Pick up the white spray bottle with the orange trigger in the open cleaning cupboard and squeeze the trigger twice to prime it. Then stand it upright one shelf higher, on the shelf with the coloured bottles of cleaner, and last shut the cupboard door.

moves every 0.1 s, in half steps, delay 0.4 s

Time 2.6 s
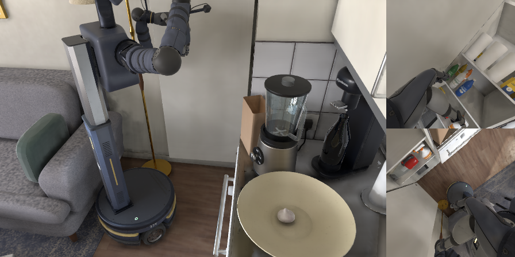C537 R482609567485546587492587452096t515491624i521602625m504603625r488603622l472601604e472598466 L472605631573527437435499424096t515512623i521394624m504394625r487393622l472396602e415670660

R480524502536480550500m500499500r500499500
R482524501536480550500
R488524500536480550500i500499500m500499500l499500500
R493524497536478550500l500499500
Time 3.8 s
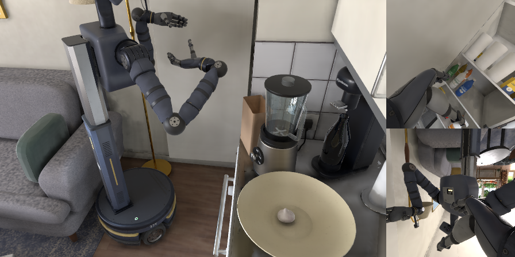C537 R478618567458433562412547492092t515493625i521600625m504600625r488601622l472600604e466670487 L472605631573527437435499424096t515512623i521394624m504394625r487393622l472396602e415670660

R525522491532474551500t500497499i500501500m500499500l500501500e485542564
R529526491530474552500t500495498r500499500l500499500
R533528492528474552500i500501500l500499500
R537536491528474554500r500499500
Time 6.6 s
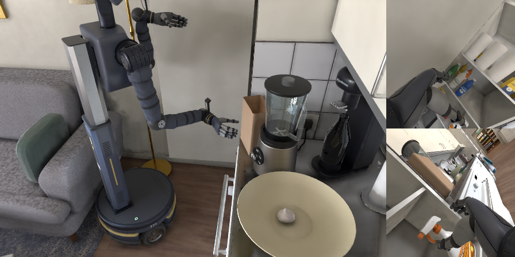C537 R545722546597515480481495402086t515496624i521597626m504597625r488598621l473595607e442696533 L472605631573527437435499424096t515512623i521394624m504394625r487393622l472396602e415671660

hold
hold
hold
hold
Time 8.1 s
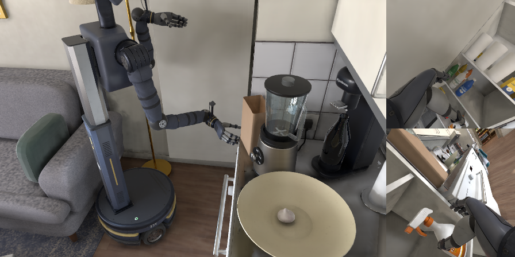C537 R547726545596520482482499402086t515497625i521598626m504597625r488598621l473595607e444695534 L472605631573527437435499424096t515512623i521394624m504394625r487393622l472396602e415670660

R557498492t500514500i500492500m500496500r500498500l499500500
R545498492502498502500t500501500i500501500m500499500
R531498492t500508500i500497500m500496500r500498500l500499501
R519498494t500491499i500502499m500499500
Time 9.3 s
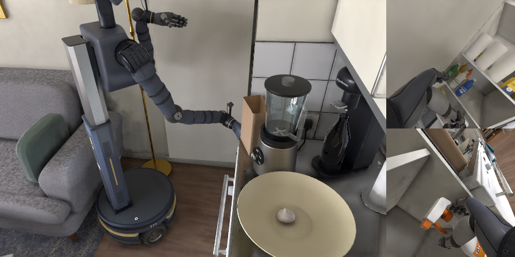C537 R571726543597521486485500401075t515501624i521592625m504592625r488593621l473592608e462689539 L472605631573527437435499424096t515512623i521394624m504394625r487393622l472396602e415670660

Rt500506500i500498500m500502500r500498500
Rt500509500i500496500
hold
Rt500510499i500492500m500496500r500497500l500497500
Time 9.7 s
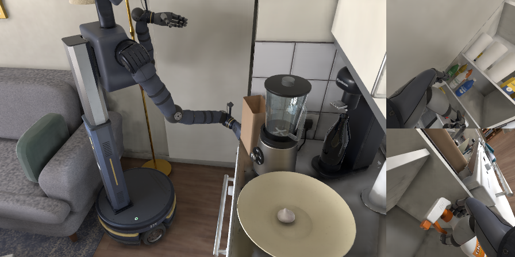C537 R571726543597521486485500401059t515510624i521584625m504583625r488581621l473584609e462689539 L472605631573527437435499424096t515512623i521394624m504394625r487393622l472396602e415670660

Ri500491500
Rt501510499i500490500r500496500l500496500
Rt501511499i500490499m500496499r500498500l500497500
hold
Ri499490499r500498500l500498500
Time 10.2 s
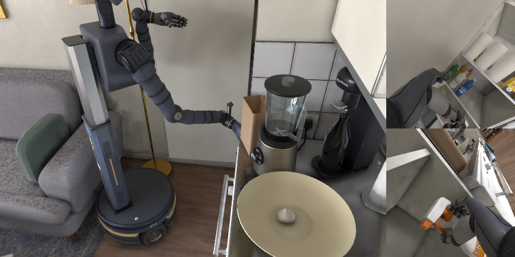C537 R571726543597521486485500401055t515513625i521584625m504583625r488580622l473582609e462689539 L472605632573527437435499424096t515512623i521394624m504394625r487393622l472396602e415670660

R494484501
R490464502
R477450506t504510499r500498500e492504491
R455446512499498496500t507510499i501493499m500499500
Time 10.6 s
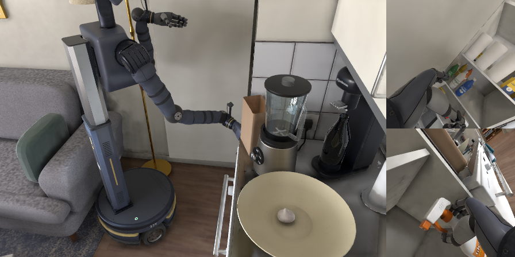C537 R571726543597521485485500401052t515514624i521582625m504580625r488579622l473578609e462689539 L472605631573527437435499424096t515512623i521394624m504394625r487393622l472396602e415670660

R436446518499496496500e472510481
R425452524499496496500t506511499i501491499r500498500e477506474
R425460524499496496500e486504470
R429468523499496496500e486504480
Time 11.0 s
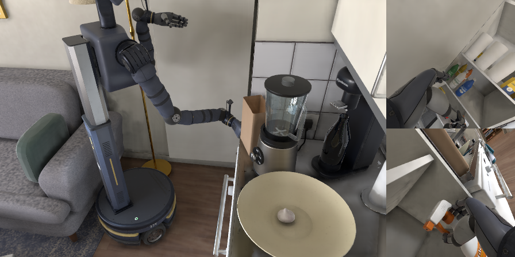C537 R568720544597521486486500401052t512514624i520582625m504579625r488577622l473577609e456692535 L472606631573527437434499424096t515512623i521394624m504394625r487393622l472396602e415670660

R439470521e485504495
R448474517499498496500
R465482510
R484490503t506512499
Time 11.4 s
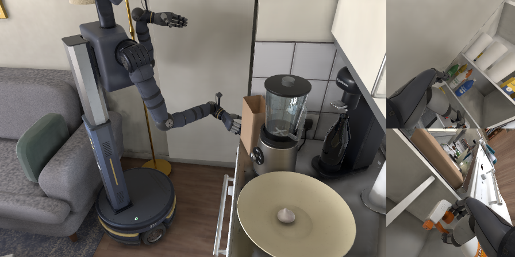C537 R554711549597520489489500401053t514513624i520582625m504580625r488575622l473577609e448694526 L472605631573527437434499424096t515512623i521394624m504394625r487393622l472396602e415670660

hold
hold
Ri501490499
Rt506521497i500485499m500497500r500498500
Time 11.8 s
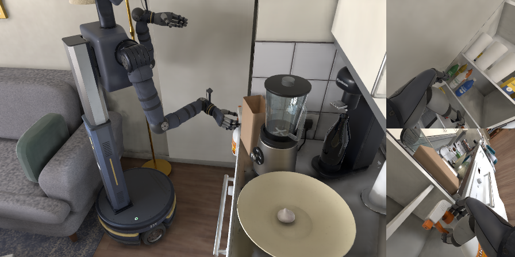C537 R545707553598519490490500400053t514513624i520582625m504580625r488575622l473577609e444695525 L472605631573527437434499424096t515512623i521394624m504394625r487393622l472396602e415670660

Rt507527495i500482498m500495500
hold
Rt507525494i500480497m500493499r500497499l500497500
Ri501479496m500493498r500497499l500495500
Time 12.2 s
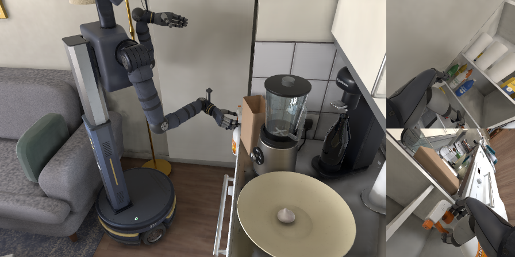C537 R545708553598519490490500400053t514513624i520582625m504580625r488575622l473577609e444695525 L472605631573527437435499424096t515512623i521394624m504394625r487393622l472396602e415670660

Ri501478496m500493499
hold
hold
Rt507524494i499481496m500496499r500498500
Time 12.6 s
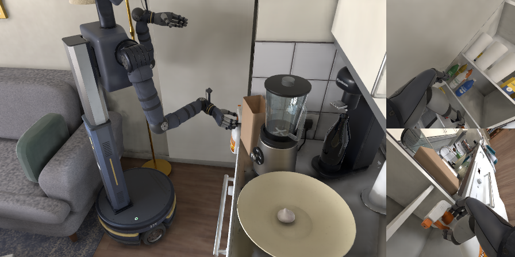C537 R545707553598519490490500400041t514521624i520579625m504575625r488572621l473575609e444695525 L472605631573527437435499424096t515512623i521394624m504394625r487393622l472396602e415670660

R494496501
hold
hold
hold
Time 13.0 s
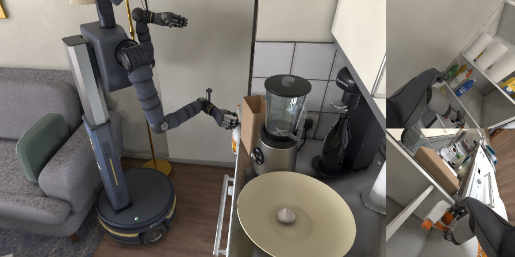C537 R545707553598519490490500400040t514520624i521578626m503574625r488570621l473572609e444695525 L472605631573527437435499424096t515512623i521394624m504394625r487393622l472396602e415670660

R496498499t505516497i500487498m500498500r500499500
Rt501504500i500497500m500499500r500499500
Rt500499500i500501500m500501500r500501500l500501500
Rt501499500i500502500m500502500r500503500l500503500
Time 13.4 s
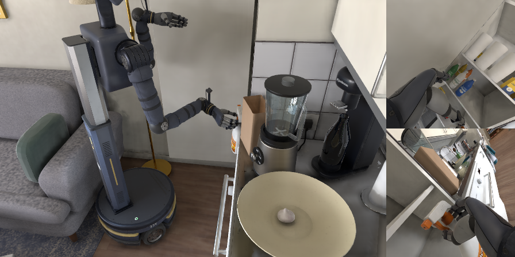C537 R545707553598519490490500400040t514520624i520578625m503573625r488570621l473572609e444695525 L472605631573527437435499424096t515512623i521394624m504394625r487393622l472396602e415670660

Rt502502499i500502499m501502499r500504500l500504500
Rt502500500i500503500m501502499r500505500l500505500
Ri500502500m502500499r500503500l500503500
Ri500499500
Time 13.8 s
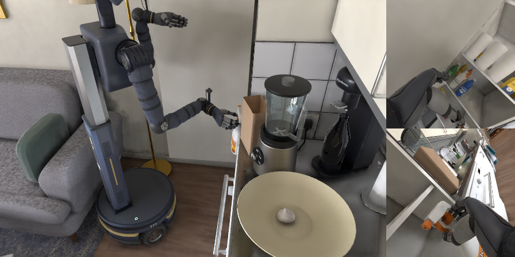C537 R545708553598519490490500400051t512513625i520581626m502577626r488570621l473573609e444695525 L472605631573527437435499424096t515512623i521394624m504394625r487393622l472396602e415670660

Ri500497500m503497499
Rm503496499
Rt502498500m501498500r500502500l500502500
Rt502498500i501499500m500500501r500504500l500504500
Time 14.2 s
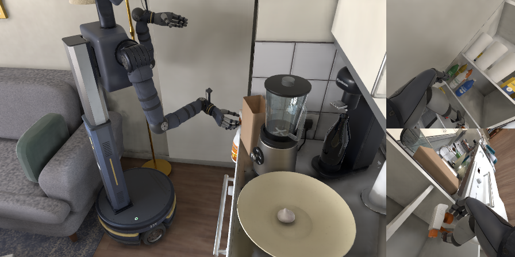C537 R545708552598519490490501401052t514515624i520583625m501582625r488575621l473578609e444695525 L472605631573527437435499424096t515512623i521394624m504394625r487393622l472396602e415670660

Rr500504500
R496504499m500501500
Rr500502501
R496504499
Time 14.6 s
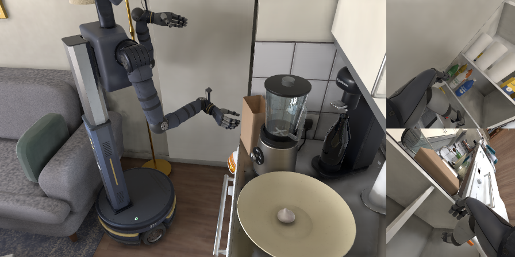C537 R545707553598518490490500400050t514514624i520580625m503579625r488577621l473580609e444695525 L472605632573527437435499424096t515512623i521394624m504394625r487393622l472396602e415670660

hold
hold
Rm501500500
Rl499501500
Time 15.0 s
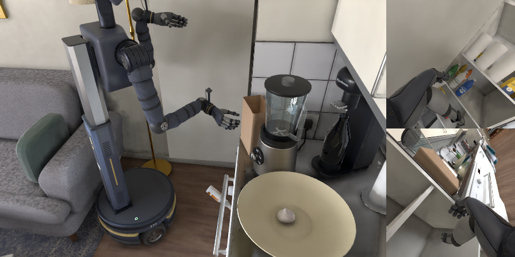C537 R545707553598518490490500400051t515514624i520580625m503579625r488580622l473582609e444695525 L472605631573527437435499424096t515512623i521394624m504394625r487393622l472396602e415671660

hold
hold
hold
hold
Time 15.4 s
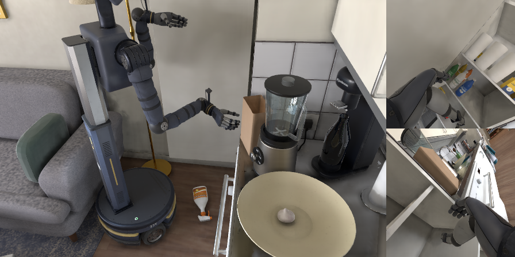C537 R545708553598518490490500400051t515514624i520580625m504579625r488580622l473582609e444695525 L472605631573527437435499424096t515512623i521394624m504394625r487393622l472396602e415671660

hold
hold
R494522503503506508500t500498500i501502500m500502500r500502500l500502500
R494544509509516517500t500497500i501504500m500504500r500503500l500503500
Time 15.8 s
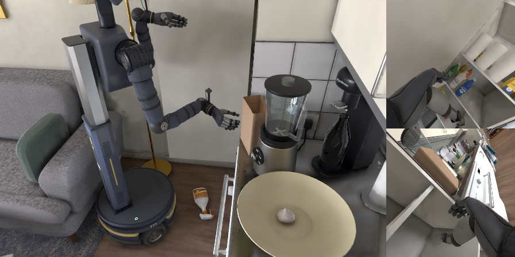C537 R545708553598518490490500400051t515514624i520580625m504579625r488580622l472583609e444695525 L472605631573527437435499424096t515512623i521394624m504394625r487393622l472396602e415670660

R491558516514522524500
R489568518517526527500t500496500i500503500m500504500r500503500l500503500
R485576519520530533500i500502500r500503500
R483580519524532534500t500496500i500503500m500503500r500504500l500503500e543478590
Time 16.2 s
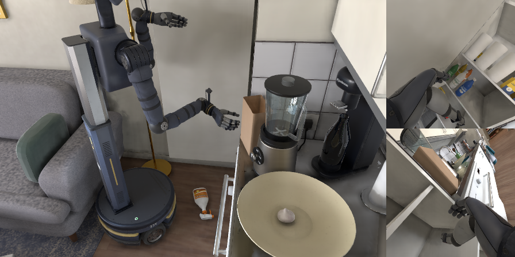C537 R545711553597522488487502401053t515513624i521581625m504580625r488581622l472584609e444695530 L472605631573527437435499424096t515512623i521394624m504394625r487393622l472396602e415670660

R479580520526532534500e550472582
R477578520526530534500t500497500i500504500m500503500r500503500l501500500e552468574
R474574523529530535500m500503500l501501500e559466558
R471568521531530535500t500496500i500504500m500504500r500503500l500503499e565464547
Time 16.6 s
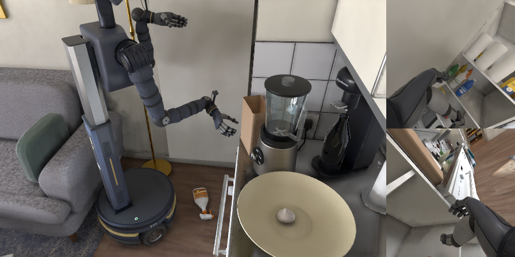C537 R542729557583548472463511408062t515508624i521585625m504585625r488586622l472588609e447694545 L472605632573527437435499424096t515512623i521394624m504394625r487393622l472396602e415670660

R469562520530530533500e564462541
R463558521530528533500t500496500i500503500m500503500r500504500l500503499e558460540
R455548520530528533500
R451540521532530533500t500497500i500503500m500503500r500504500l499505498
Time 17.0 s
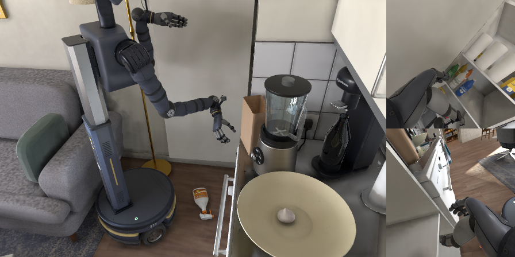C537 R537744561565569468443516420067t515506624i521588625m504588625r488588622l473590609e455689555 L472605632573527437435499424096t515512623i521394624m504394625r487393622l472396602e415671660

R447530520534530530500e537478512
R442524517536530528500t500497500i500503500m500503500r500503500l500503499e524488500
R437518513535530526500e509498494
R435512514537528524500m500502500e496500503
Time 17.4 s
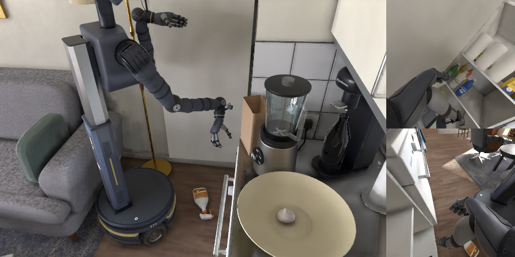C537 R528757566539588474423516438075t515502624i521592625m504592625r488592622l473593608e461685561 L472605631573527437435499424096t515512623i521394624m504394625r487393622l472396602e415670660

R435508512536526522500e486500513
R439506511534524520500e485498521
R447504510528520517500e492496522
R456502506523516512500e497494519
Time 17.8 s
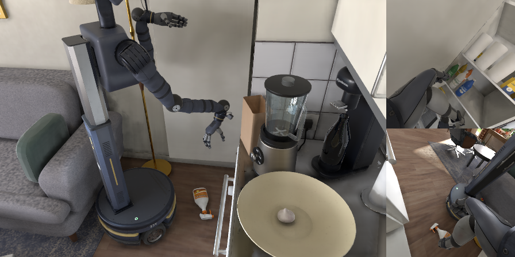C537 R516762572516598492409512461081t514499624i521595625m504595625r488596622l473596607e458687559 L472605631573527437435499424096t515512623i521394624m504394625r487393622l472396602e415670660

R474502503514508508500e508492511
hold
R498500498
hold
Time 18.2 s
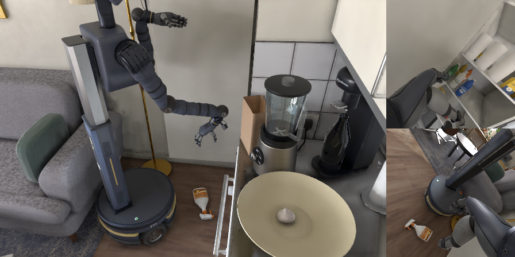C537 R504763575504599514402506479082t514498624i521595625m504595625r488596622l473596607e451688563 L472605632573527437435499424096t515512623i521394624m504394625r487393622l472396602e415670660

hold
hold
R498498498
R500496498
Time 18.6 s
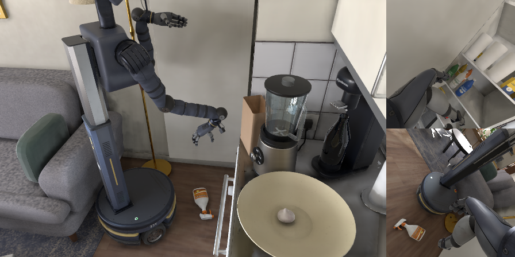C537 R502764575502598518402505482082t514498624i521595625m504595625r488596622l473596607e450688563 L472605632573527437435499424096t515512623i521394624m504394625r487393622l472396602e415670660

hold
hold
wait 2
R498506498 L495506497
R498514498e525504502 L495514497e492520501
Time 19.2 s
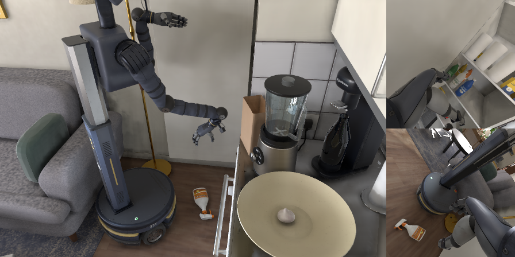C537 R502763575502598518402505482082t514498624i521595625m504595625r488596622l473596607e450688563 L472605631573527437435499424096t515512623i521394624m504394625r487393622l472396602e415670660

R498522498e523516502 L495520497e496528501
R496528501e521524502 L495526497e496534501
R496534501e521528502 L496532499e494540501
R496540499e523532502 L496542499e490548502
R498546498e524534500 L495548497e486554501
R498552498e528534499 L495554497e480558502
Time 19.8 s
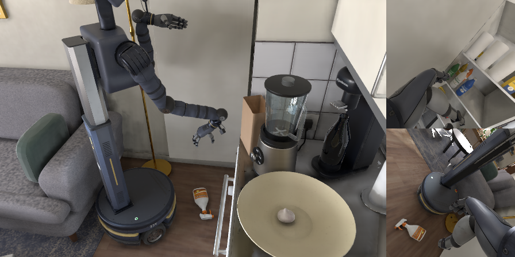C537 R502767575502598518402505482082t514498624i521595625m504595625r488596622l473596607e451692563 L472609631573527437435499424096t515512623i521394624m504394625r487393622l472396602e415675659

R498550498e526534499 L495550497e484556501
R498544500e522534500 L493540497e492548501
R496540501e520534500 L493536495e496544501
R496540499e520534500 L493538495e494546501
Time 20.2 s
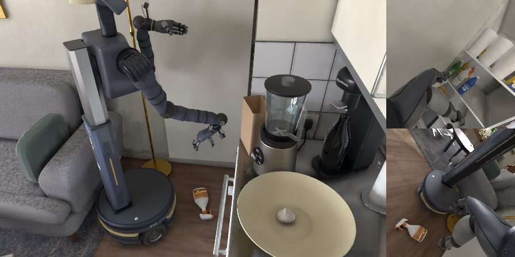C537 R502776575502598518402505482082t514498624i521595625m504595625r488596622l473596607e451701563 L472618632573527437435499424096t515512623i521394624m504394625r487393622l472396602e413685659

R496542499e521534502 L493540497e492548501
R498542498e523534502 L493542497e492548501
R498540500e520534500 L495540497e494546503
R498542498e520534500 L495540497e492546501
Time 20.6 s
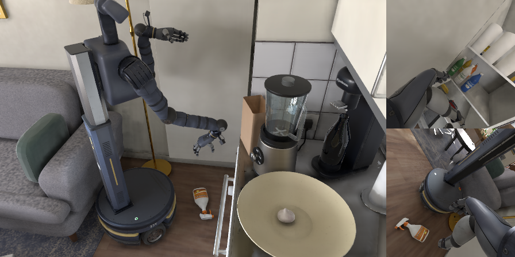C537 R502786575502598518402505482082t514498624i521595625m504595625r488596622l473596607e451710563 L472628632573527437435499424096t515512623i521394624m504394625r487393622l472396602e413694659

R498542498e520534500 L495540497e494546501
R498542498e520536500 L495542497e492548501
R498540498e520536500 L495542497e494548501
R496540499e518536501 L495540497e494546501
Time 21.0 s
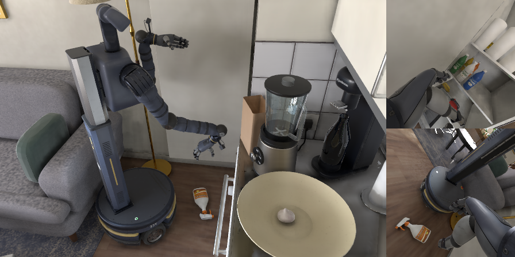C537 R502796575502598518402505482082t514498624i521595625m504595625r488596622l473596607e452719563 L472638632573527437435499424096t515512623i521394624m504394625r487393622l472396602e413703659

R496540501e518534501 L495538497e496544501
R498544500e520534500 L495542497e492548501
R498542498e520536500 L496542499e492548501
R498540498e518536501 L496542499e494546501
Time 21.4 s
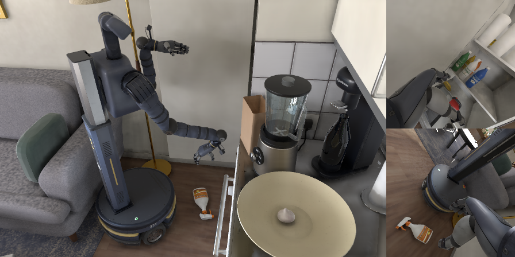C537 R502804575502598518402505482082t514498624i521595625m504595625r488596622l473596607e452728563 L472646631573527437435499424096t515512623i521394624m504394625r487393622l472396602e413712659

R498542500e518536501 L496542499e492548501
R498542500e518536501 L495542497e494548501
R498542498e518536501 L498542498e494548501
R498542498e518536501 L498542498e492548501
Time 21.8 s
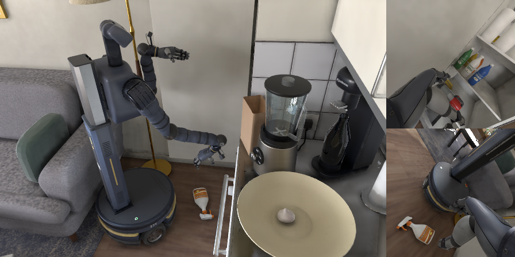C537 R502813575502598518402505482082t514498624i521595625m504595625r488596622l473596607e452737563 L472655631573527437435499424096t515512623i521394624m504394625r487393622l472396602e413721659

R498544498e518536499 L498544498e492550501
R498544500e518536499 L498544498e492548501
R498542500e516536501 L498542498e494548501
R498540498e516536501 L498542498e496546501
